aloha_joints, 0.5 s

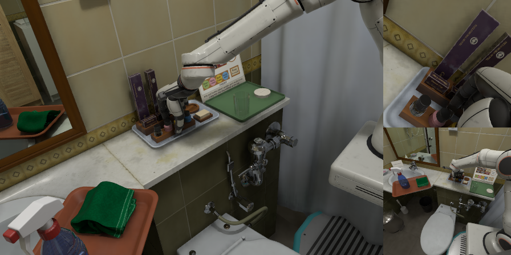R joints -39 26 95 -61 46 70, 650 354 29, 6 0 -100, 99 -16 6, 17, tips 22 40 176, 22 93 178, 10 64 90, -14 60 80, -31 59 73. Torso joints 390. Base. Camera -34 878 577, 63 -55 -55, -71 -69 -12
[-0.678, 0.455, 1.659, -1.060, 0.801, 1.218, 0.13, 0.022, 0.040, 0.176, 0.022, 0.093, 0.178, 0.010, 0.064, 0.090, -0.014, 0.060, 0.080, -0.031, 0.059, 0.073, 0.390, 0.000, 0.000, 0.000]

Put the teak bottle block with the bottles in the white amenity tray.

[-0.678, 0.460, 1.663, -1.065, 0.794, 1.229, 0.17, 0.022, 0.036, 0.176, 0.022, 0.097, 0.178, 0.010, 0.064, 0.090, -0.014, 0.060, 0.080, -0.030, 0.059, 0.073, 0.390, 0.000, 0.000, 0.000]
